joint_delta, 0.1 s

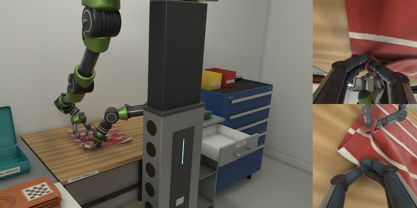R joints -58 -4 87 1 -51 107, 381 103 820, 63 -12 -77, 35 -84 41, 0, tips 0 1 143, 12 2 146, -12 4 144. L joints -5 34 33 38 -99 96, 489 127 835, -56 10 -83, -12 -99 -4, 0, tips 0 15 144, 12 -1 145, -12 -1 147. Torso joints 739. Base. Camera -925 799 1497, 73 -63 -28, -65 -76 3

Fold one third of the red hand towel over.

R500500495502504499500t500516490i500484492m500486493 L500500500500502500500t500479491i500514492m500518490 B500500500
